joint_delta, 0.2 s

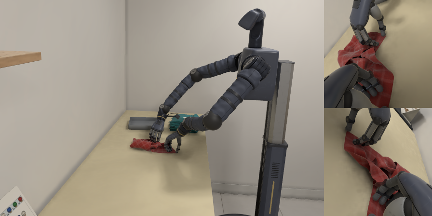R joints 70 21 -129 50 -6 29 67, 588 -137 16, 14 2 -99, 14 99 4, 25, tips 15 27 124, 21 67 125, 4 67 125, -13 67 122, -27 70 110. L joints 40 24 -86 88 12 -48 56, 471 4 15, 0 0 -100, -87 49 0, 27, tips 15 -26 124, 21 -68 125, 4 -68 125, -12 -68 121, -27 -70 109. Torso joints 848. Base. Camera 357 1784 726, 10 -96 -24, -99 -11 3

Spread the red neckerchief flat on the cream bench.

R498498501496501501499499t500500500i500500500m500501500r500500500l500501500 L499499500497499502500500t500500500i500501500m500500500r500500500l500500500 B500500500
